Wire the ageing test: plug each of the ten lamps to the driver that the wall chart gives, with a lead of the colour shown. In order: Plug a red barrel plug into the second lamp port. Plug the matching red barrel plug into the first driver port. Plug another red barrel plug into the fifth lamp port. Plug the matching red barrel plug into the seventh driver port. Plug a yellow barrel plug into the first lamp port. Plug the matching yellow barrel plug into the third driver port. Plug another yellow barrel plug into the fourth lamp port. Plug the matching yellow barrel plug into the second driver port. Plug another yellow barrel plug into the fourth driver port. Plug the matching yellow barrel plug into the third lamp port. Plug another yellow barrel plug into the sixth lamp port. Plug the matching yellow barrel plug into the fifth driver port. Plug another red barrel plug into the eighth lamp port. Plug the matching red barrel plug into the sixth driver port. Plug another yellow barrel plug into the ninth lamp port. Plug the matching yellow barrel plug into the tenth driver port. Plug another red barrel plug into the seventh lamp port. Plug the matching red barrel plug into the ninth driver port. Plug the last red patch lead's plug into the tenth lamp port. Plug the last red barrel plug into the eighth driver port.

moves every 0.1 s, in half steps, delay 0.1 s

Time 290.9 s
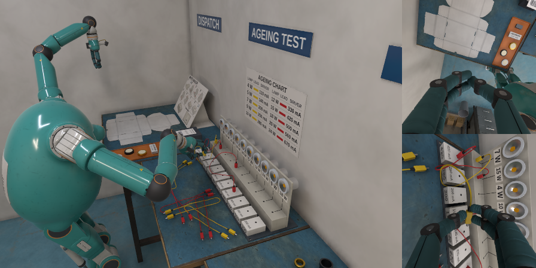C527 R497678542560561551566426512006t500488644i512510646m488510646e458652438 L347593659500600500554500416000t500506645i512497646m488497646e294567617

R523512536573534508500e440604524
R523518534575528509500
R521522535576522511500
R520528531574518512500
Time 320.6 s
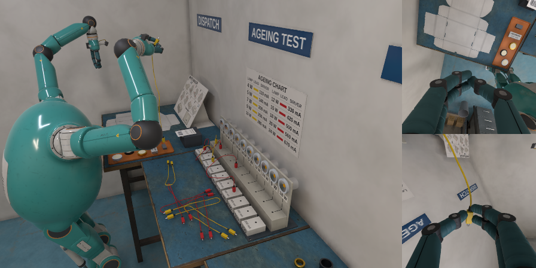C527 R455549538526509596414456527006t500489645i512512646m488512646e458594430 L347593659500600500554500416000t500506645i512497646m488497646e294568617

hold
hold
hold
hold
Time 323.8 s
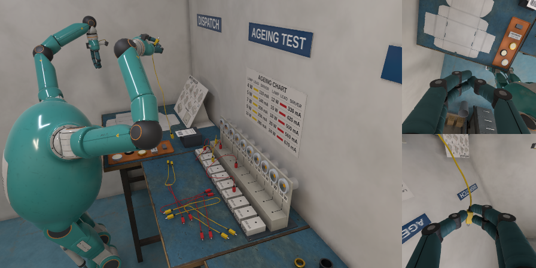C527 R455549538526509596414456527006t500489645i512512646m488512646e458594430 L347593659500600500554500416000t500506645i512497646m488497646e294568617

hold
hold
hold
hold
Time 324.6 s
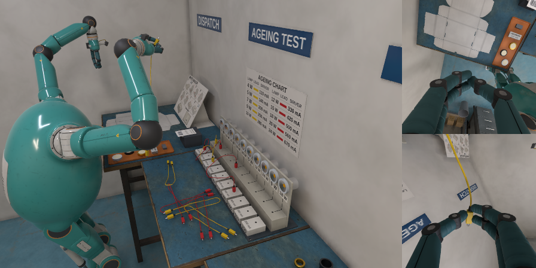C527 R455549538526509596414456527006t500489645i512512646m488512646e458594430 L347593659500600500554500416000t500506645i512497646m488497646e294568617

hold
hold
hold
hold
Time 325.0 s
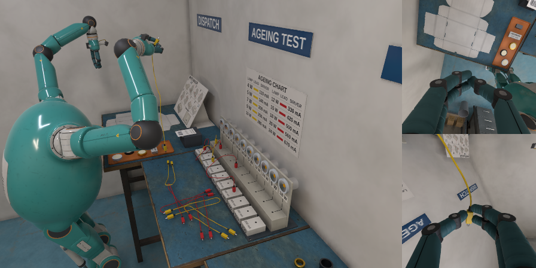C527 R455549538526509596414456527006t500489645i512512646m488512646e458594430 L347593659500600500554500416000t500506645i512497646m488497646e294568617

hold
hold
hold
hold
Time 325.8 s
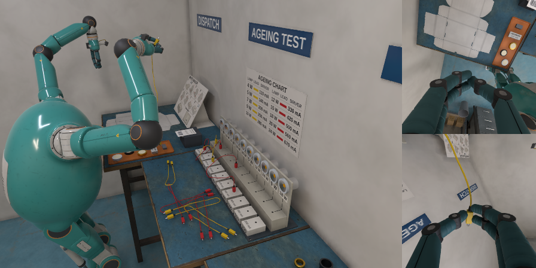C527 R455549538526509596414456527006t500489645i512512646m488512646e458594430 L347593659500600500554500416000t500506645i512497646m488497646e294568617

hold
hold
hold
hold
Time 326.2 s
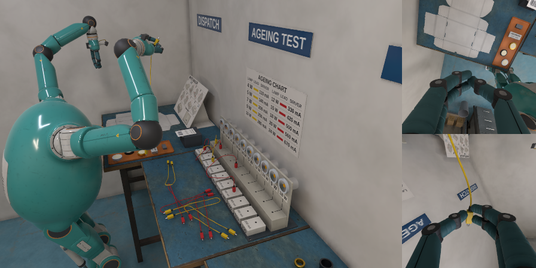C527 R455549538526509596414456527006t500489645i512512646m488512646e458594430 L347593659500600500554500416000t500506645i512497646m488497646e294568617

hold
hold
hold
hold
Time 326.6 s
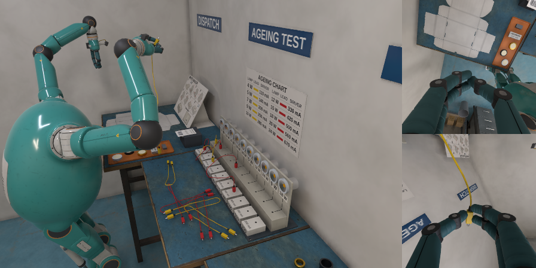C527 R455549538526509596414456527006t500489645i512512646m488512646e458594430 L347593659500600500554500416000t500506645i512497646m488497646e294568617

hold
hold
hold
hold
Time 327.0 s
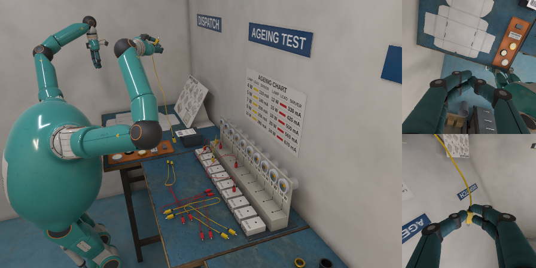C527 R455549538526509596414456527006t500489645i512512646m488512646e458594430 L347593659500600500554500416000t500506645i512497646m488497646e294568617

hold
hold
hold
hold
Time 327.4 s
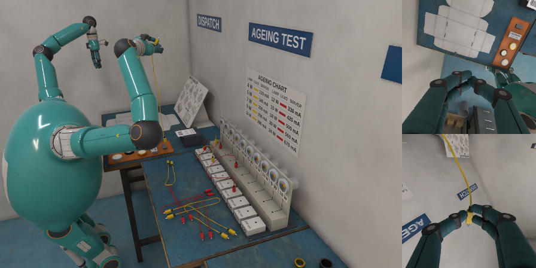C527 R455549538526509596414456527006t500489645i512512646m488512646e458594430 L347593659500600500554500416000t500506645i512497646m488497646e294568617

hold
hold
hold
hold
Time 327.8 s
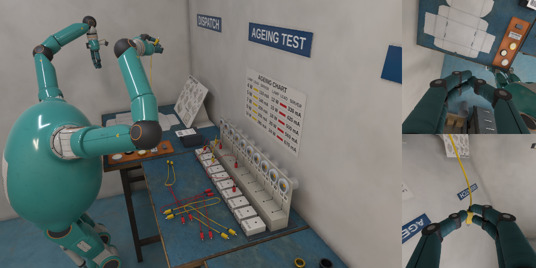C527 R455549538526509596414456527006t500489645i512512646m488512646e458594430 L347593659500600500554500416000t500506645i512497646m488497646e294568617

hold
hold
hold
hold
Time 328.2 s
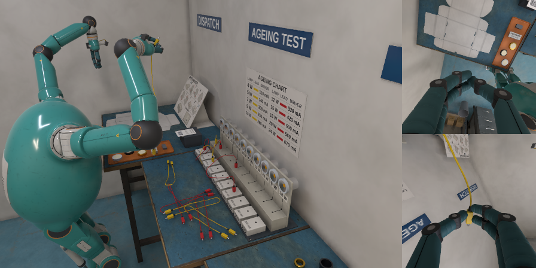C527 R455549538526509596414456527006t500489645i512512646m488512646e458594430 L347593659500600500554500416000t500506645i512497646m488497646e294568617

hold
hold
hold
hold
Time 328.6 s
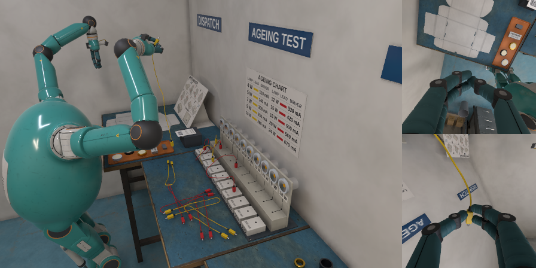C527 R455549538526509596414456527006t500489645i512512646m488512646e458594430 L347593659500600500554500416000t500506645i512497646m488497646e294568617

hold
hold
hold
hold
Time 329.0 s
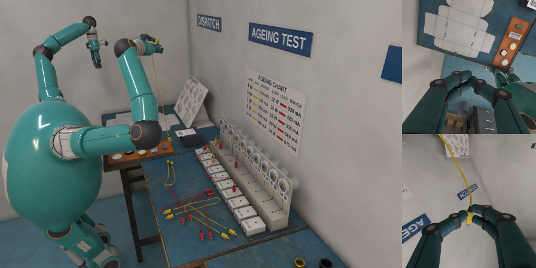C527 R455549538526509596414456527006t500489645i512512646m488512646e458594430 L347593659500600500554500416000t500506645i512497646m488497646e294568617

hold
hold
hold
hold
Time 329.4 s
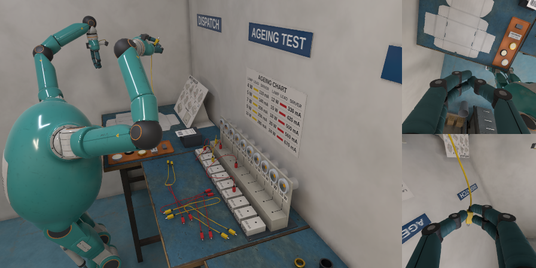C527 R455549538526509596414456527006t500489645i512512646m488512646e458594430 L347593659500600500554500416000t500506645i512497646m488497646e294568617

hold
hold
hold
hold
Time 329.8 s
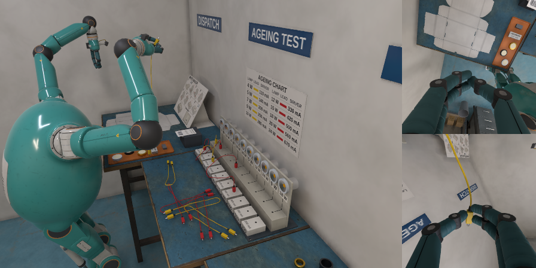C527 R455549538526509596414456527006t500489645i512512646m488512646e458594430 L347593659500600500554500416000t500506645i512497646m488497646e294568617

hold
hold
hold
hold
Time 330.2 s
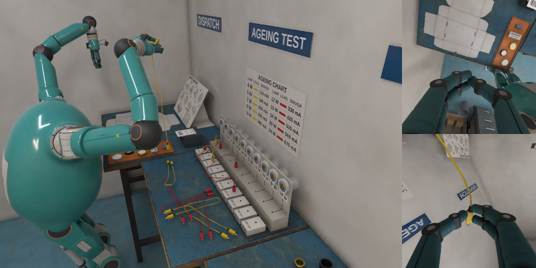C527 R455549538526509596414456527006t500489645i512512646m488512646e458594430 L347593659500600500554500416000t500506645i512497646m488497646e294568617

hold
hold
hold
hold
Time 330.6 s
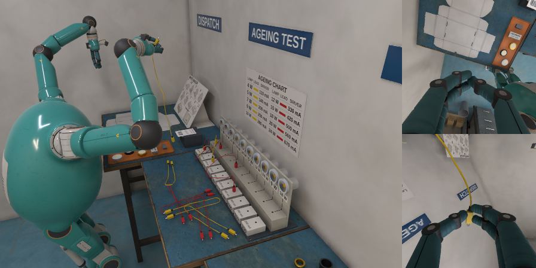C527 R455549538526509596414456527006t500489645i512512646m488512646e458594430 L347593659500600500554500416000t500506645i512497646m488497646e294568617

hold
hold
hold
hold
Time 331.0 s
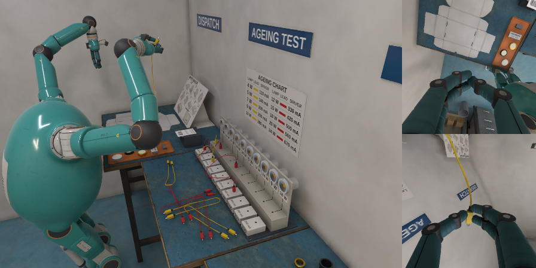C527 R455549538526509596414456527006t500489645i512512646m488512646e458594430 L347593659500600500554500416000t500506645i512497646m488497646e294568617

hold
hold
hold
hold
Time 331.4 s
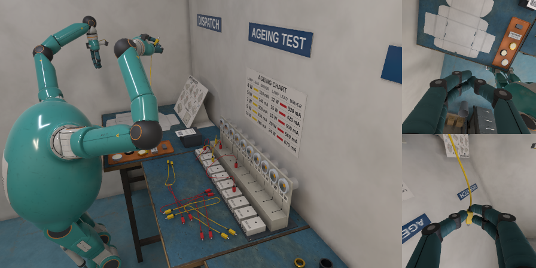C527 R455549538526509596414456527006t500489645i512512646m488512646e458594430 L347593659500600500554500416000t500506645i512497646m488497646e294568617

hold
hold
hold
hold
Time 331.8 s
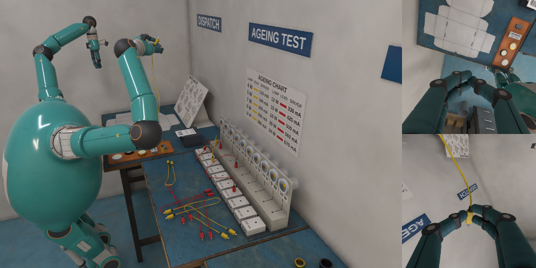C527 R455549538526509596414456527006t500489645i512512646m488512646e458594430 L347593659500600500554500416000t500506645i512497646m488497646e294568617

hold
hold
hold
hold
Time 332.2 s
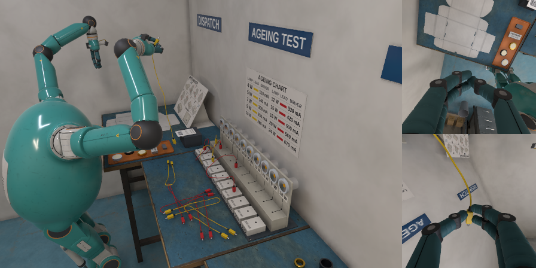C527 R455549538526509596414456527006t500489645i512512646m488512646e458594430 L347593659500600500554500416000t500506645i512497646m488497646e294568617

hold
hold
hold
hold
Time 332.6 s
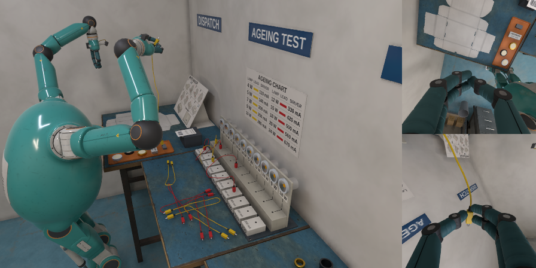C527 R455549538526509596414456527006t500489645i512512646m488512646e458594430 L347593659500600500554500416000t500506645i512497646m488497646e294568617

hold
hold
hold
hold
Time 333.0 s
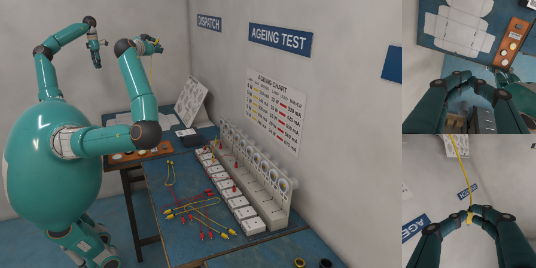C527 R455549538526509596414456527006t500489645i512512646m488512646e458594430 L347593659500600500554500416000t500506645i512497646m488497646e294568617

hold
hold
hold
hold
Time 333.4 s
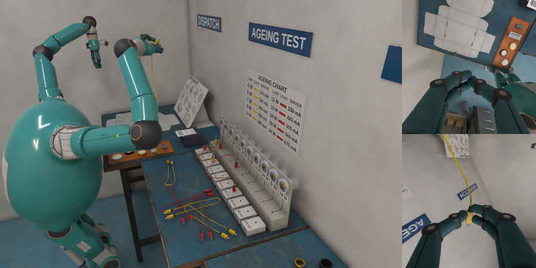C527 R455549538526509596414456527006t500489645i512512646m488512646e458594430 L347593659500600500554500416000t500506645i512497646m488497646e294568617

hold
R504506497
R509512494
R516524489
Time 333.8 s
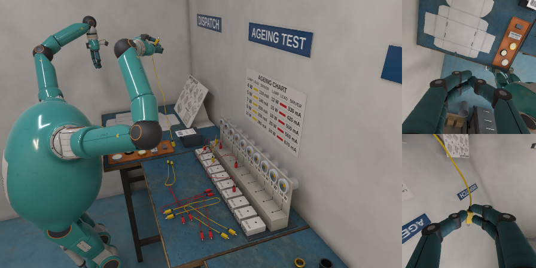C527 R455549538526509596414456527006t500489645i512512646m488512646e458594429 L347593659500600500554500416000t500506645i512497646m488497646e294568617

R520532486
R523538483
R525538481e473516454
R527540480e470512451
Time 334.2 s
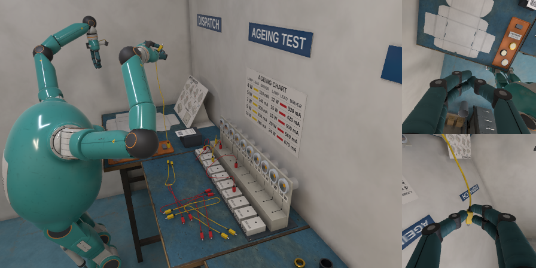C527 R459555534526509596414456527006t500489645i512512646m488512646e455598422 L347593659500600500554500416000t500506645i512497646m488497646e294568617

R525540483
R525538483
R525542483498500500500
R527540482
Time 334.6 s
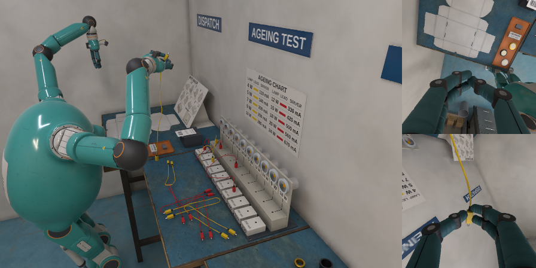C527 R465564530526508596414456527006t500489645i512512646m488512646e449602413 L347593659500600500554500416000t500506645i512497646m488497646e294567617

R527540482e495538485
R527538480e500548490
R525540481e503554493
R526544485e504556497
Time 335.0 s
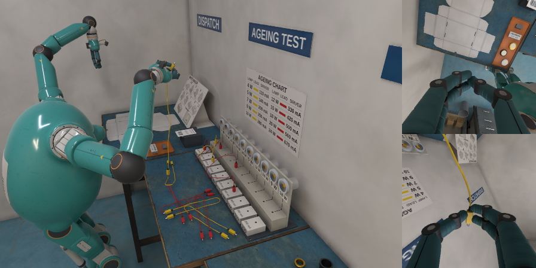C527 R470573526526509596414456527006t500489645i512512646m488512646e448610409 L347593659500600500554500416000t500506645i512497646m488497646e294567617

R527550491e502554498
R522550498e500548498
R519554502e498542498
R515542505e497530496
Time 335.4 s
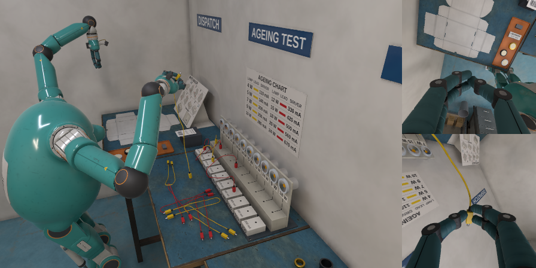C527 R475583524526509596414456527006t500489645i512512646m488512646e448622409 L347593659500600500554500416000t500506645i512497646m488497646e294567617

R511526504
R514534507501502504500
R522552510504504509500
R533568514509508523500
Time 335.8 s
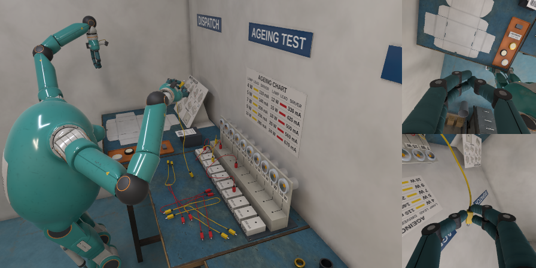C527 R478590525526509596414456527006t500489645i512512646m488512646e448627408 L347593659500600500554500416000t500506645i512497646m488497646e294567617

R540576517513512536500
R541580520518516549500
R543578520522520559500e504578532
R545576520527524564500e502602549
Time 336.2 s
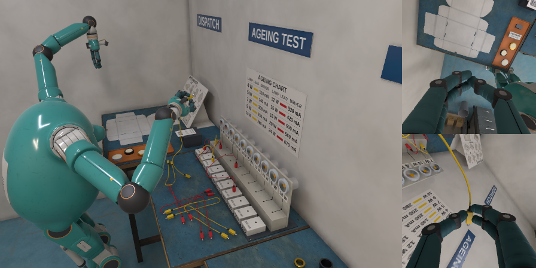C527 R486607528532508594431433529006t500489645i512512646m488512646e447637410 L347593659500600500554500416000t500506645i512497646m488497646e294567617

R547574521529524566500e494614562
R547572523533524565500e486614572
R549574523535524562500e477610580
R549576523537524562500e468606586
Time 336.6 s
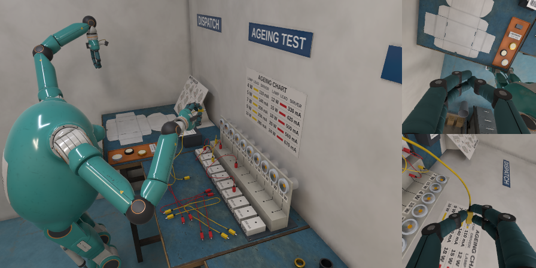C527 R496623533545506589475405519006t500489645i512512646m488512646e446660423 L347593659500600500554500416000t500506645i512497646m488497646e294567617

R549572523538522560500e459596592
R549572523540522559500
R549572523542522557500
R547574523546522556500
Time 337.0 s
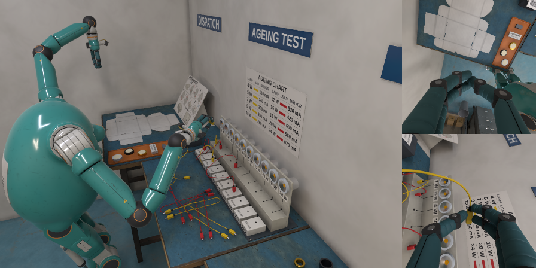C527 R507639538556505582521403492006t500489645i512512646m488512646e438681442 L347593659500600500554500416000t500506645i512497646m488497646e294567617

R547574523547522554500
R545576522549522551500
R545578520551522551500
R542580518553520549500
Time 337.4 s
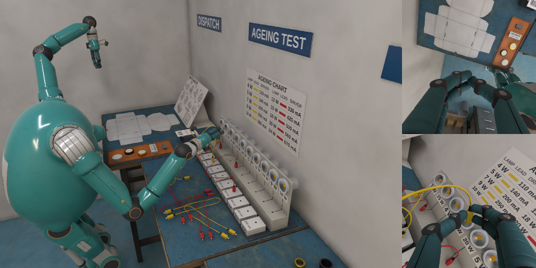C527 R517655544567503574552428455006t500489645i512512646m488512646e426692463 L347593659500600500554500416000t500506645i512497646m488497646e294567617

R538580517552520545500
R531580514544518536500
R525574511534514528500
R520558506522508518500
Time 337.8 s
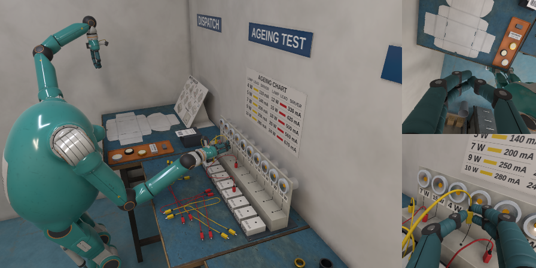C527 R525673548576502565562469428006t500489645i512512646m488512646e416694480 L347593659500600500554500416000t500506645i512497646m488497646e294567617

R515544503512504510500
R509528502
R504516501
hold
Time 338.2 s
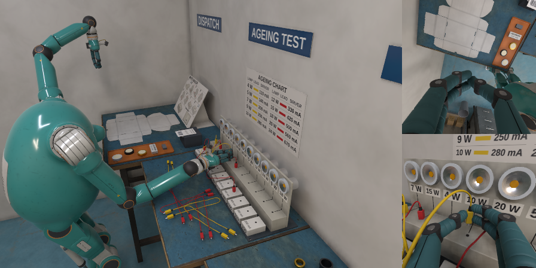C527 R528682549579502562561483423006t500489645i512512646m488512646e416694481 L347593659500600500554500416000t500506645i512497646m488497646e294567617

hold
R500500500
hold
hold
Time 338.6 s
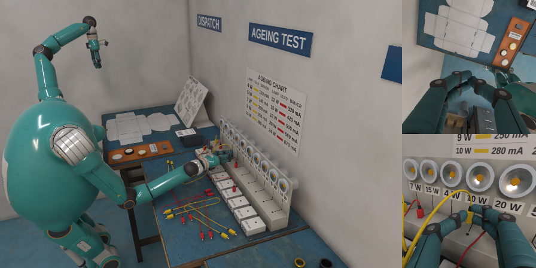C527 R528683549579502562561483423006t500489645i512512646m488512646e416694481 L347593659500600500554500416000t500506645i512497646m488497646e294567617

hold
hold
hold
hold
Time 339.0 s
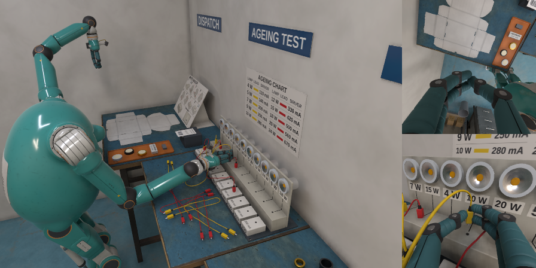C527 R528684549579502562561483423006t500489645i512512646m488512646e416694481 L347593659500600500554500416000t500506645i512497646m488497646e294567617

hold
hold
hold
hold
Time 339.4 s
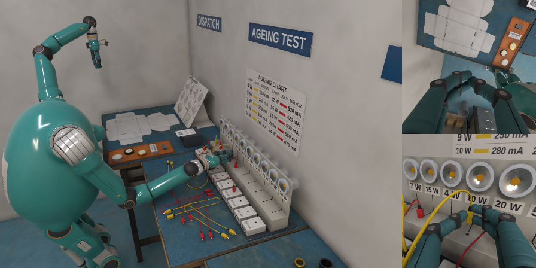C527 R528684549579502562561483423006t500489645i512512646m488512646e416694481 L347593659500600500554500416000t500506645i512497646m488497646e294567617

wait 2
R500504500
R500510498
R500516498
R500518498
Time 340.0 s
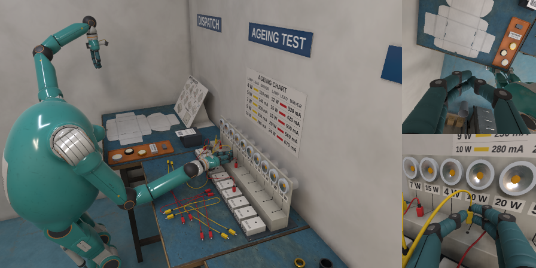C527 R528685548579502562561483423006t500489645i512512646m488512646e416694480 L347593659500600500554500416000t500506645i512497646m488497646e294567617

R500518498
R500516498
R498512500
R500508502
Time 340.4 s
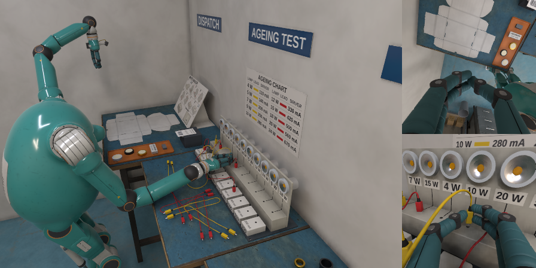C527 R528688548579502562561483423006t500489645i512512646m488512646e416694478 L347593659500600500554500416000t500506645i512497646m488497646e294567617

hold
R500502500
hold
hold
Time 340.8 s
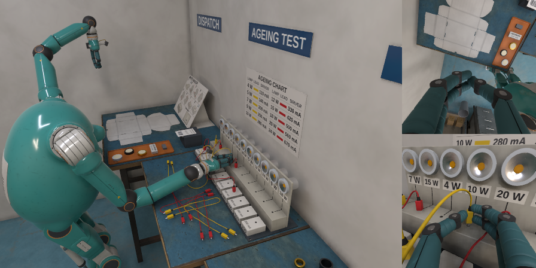C527 R528689548579502562561483423005t500489645i512511646m488512646e417694477 L347593659500600500554500416000t500506645i512497646m488497646e294567617

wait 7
R500504500t500511495i500492497m500490496
R500508500
R498514500t500512495i500491497
R498520500
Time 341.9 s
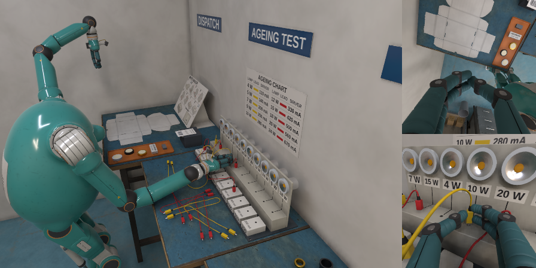C527 R528690548579502562561483423005t500489645i512511646m488512646e417694477 L347593659500600500554500416000t500506645i512497646m488497646e294567617

R500522500
R500522500
R500520500
hold
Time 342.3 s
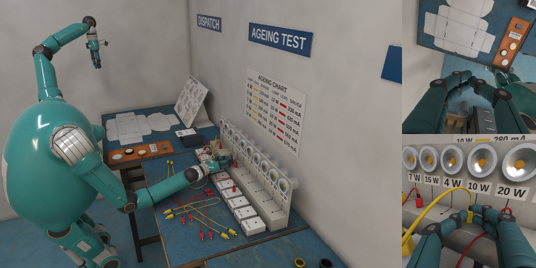C527 R528691548579501562561483422005t500490645i512512646m488512646e417694475 L347593659500600500554500416000t500506645i512497646m488497646e294567617

R500506500
R500498500
R500498500
hold
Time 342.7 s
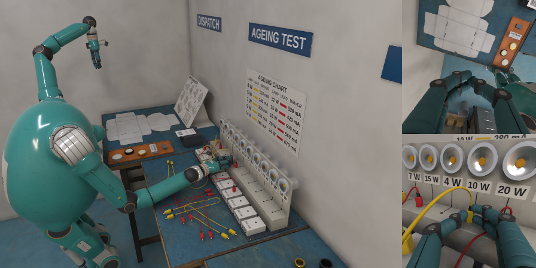C527 R528691548579502562561483423005t500490645i512512646m488512646e417695476 L347593659500600500554500416000t500506645i512497646m488497646e294567617

Rt500510495i500492497m500490496
hold
hold
hold
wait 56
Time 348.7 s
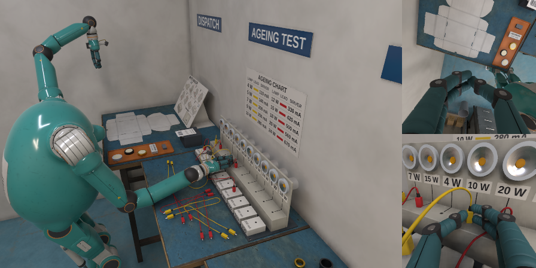C527 R528691548579502562561483423005t500489645i512511646m488512646e417695476 L347593659500600500554500416000t500506645i512497646m488497646e294567617

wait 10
Rt500503498i500498499m500496498
Rt500494500i500505500m500504499
Rt500490501i500508501m500508500
Rt500490501i500509501m500508500
Ri500506501
Rt500498500i500502500m500502500
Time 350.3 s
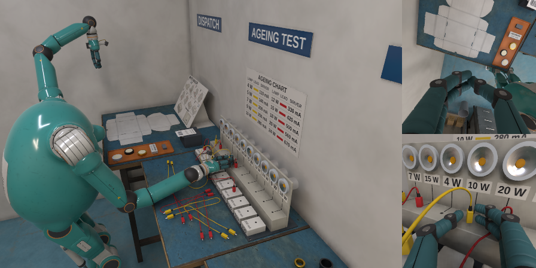C527 R528691548579502562561483423022t500480645i512519647m488519646e417695476 L347593659500600500554500416000t500506645i512497646m488497646e294567617

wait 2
R500498500
R497496496
R493494493
R488492490
